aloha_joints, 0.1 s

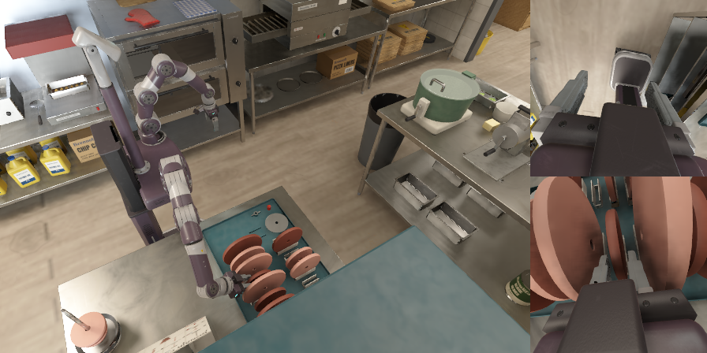R joints 98 68 19 45 -126 -70 52, 154 -713 108, 76 1 -65, 0 -100 -2, 30. L joints 0 11 22 110 0 37 0, 396 186 229, 0 0 -100, 0 -100 0, 94. Torso joints 755. Base. Camera -65 -1229 1398, 33 58 -75, 87 -50 0
[-0.002, 0.198, 0.379, 1.923, 0.001, 0.643, 0.001, 1.00, 1.714, 1.188, 0.334, 0.790, -2.207, -1.216, 0.913, 0.32, 0.755, 0.000, 0.000, 0.000]

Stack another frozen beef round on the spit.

[-0.002, 0.198, 0.379, 1.923, 0.001, 0.643, 0.001, 1.00, 1.714, 1.187, 0.335, 0.792, -2.207, -1.215, 0.913, 0.00, 0.755, 0.000, 0.000, 0.000]
